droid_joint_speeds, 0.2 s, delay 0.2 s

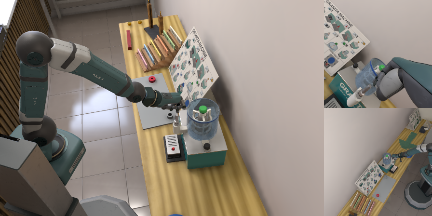R joints 56 12 129 -11 0, 365 -418 1072, 13 -19 -97, 55 -81 23, 0, tips 25 48 82, 17 51 125, 6 44 79. Torso joints 692. Base. Camera -386 -654 1954, 63 25 -74, 31 -95 -6

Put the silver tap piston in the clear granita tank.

[-0.01, 0.12, 0.04, -0.16, 0.00, 1.00, -0.007, 0.002, -0.008, 0.000, 0.008, 0.003, 0.000, 0.000, 0.000, 0.000, 0.000, 0.000, 0.00]
